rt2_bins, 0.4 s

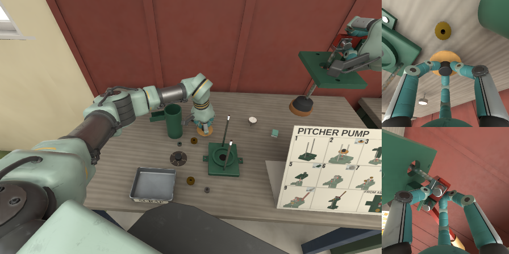R 607 -94 516, 92 32 -24, 22 8 97, 13, tips 0 -33 148, 3 -2 143, -7 -2 143. L 621 221 55, 16 -8 -98, -6 99 -9, 22, tips 0 19 146, 17 -10 146, -16 -9 145. Base. Head 26 48. Camera 102 35 672, 60 29 -75, 44 -90 0

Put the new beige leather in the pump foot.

0 128 128 128 128 128 128 208 128 128 128 128 128 128 128 128 128 87 119 131 129 128 70 242 128 128 128 128 128 128 128 128 128 128 128 128 128 128
